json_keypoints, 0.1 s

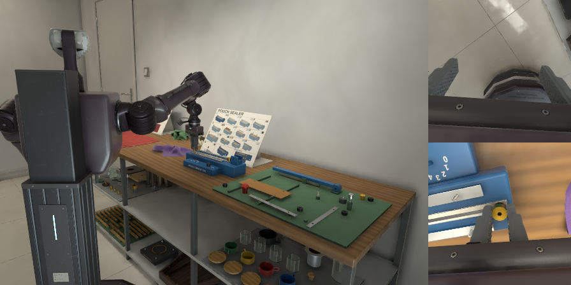R 552 -415 845, 0 -1 -100, 82 58 0, 19. L 554 185 648, 0 0 -100, 0 -100 0, 110. Base. Camera -967 -420 1237, 97 -7 -23, -6 -100 2
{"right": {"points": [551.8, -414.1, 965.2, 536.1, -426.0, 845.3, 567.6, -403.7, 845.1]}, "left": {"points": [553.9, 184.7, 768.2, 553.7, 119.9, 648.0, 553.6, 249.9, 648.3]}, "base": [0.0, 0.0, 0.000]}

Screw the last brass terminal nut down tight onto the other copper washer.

{"right": {"points": [551.8, -413.7, 963.1, 542.0, -415.6, 843.1, 561.7, -412.5, 843.1]}, "left": {"points": [554.0, 184.6, 768.1, 554.0, 119.9, 648.0, 553.9, 249.9, 648.3]}}
